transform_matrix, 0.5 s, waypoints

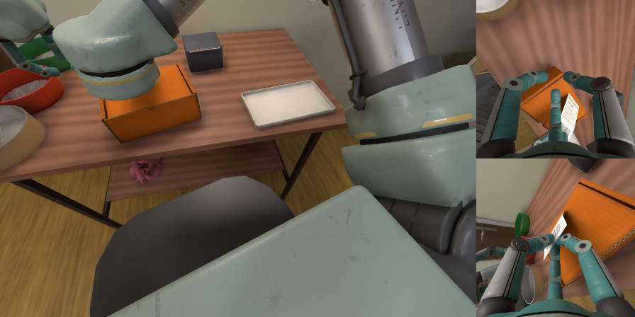R 535 1 150, 85 -1 -53, -53 0 -85, 0, tips 0 -10 146, 5 2 146, -6 2 146. L 605 137 161, 34 -1 -94, 94 -2 34, 30, tips 0 23 147, 20 -12 147, -20 -11 147. Base. Camera 89 -29 386, 49 -24 -83, -44 -90 0
right matrix: -0.009 -0.526 0.850 0.535 -1.000 0.003 -0.009 0.001 0.002 -0.850 -0.526 0.150; gripper: 0.000; thumb: 0.000 -0.010 0.146; index: 0.005 0.002 0.146; middle: -0.006 0.002 0.146
left matrix: 0.019 0.939 0.342 0.605 1.000 -0.018 -0.006 0.137 0.000 0.342 -0.940 0.161; gripper: 0.030; thumb: 0.000 0.023 0.147; index: 0.020 -0.012 0.147; middle: -0.020 -0.011 0.147
base: 0.000 0.000 0.000

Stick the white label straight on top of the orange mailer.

right matrix: -0.004 -0.532 0.847 0.516 -1.000 0.002 -0.003 0.001 0.000 -0.847 -0.532 0.112; thumb: 0.000 -0.001 0.141; index: -0.010 -0.005 0.137; middle: 0.006 -0.004 0.138
left matrix: 0.011 0.940 0.342 0.618 1.000 -0.010 -0.004 0.011 0.000 0.342 -0.940 0.130
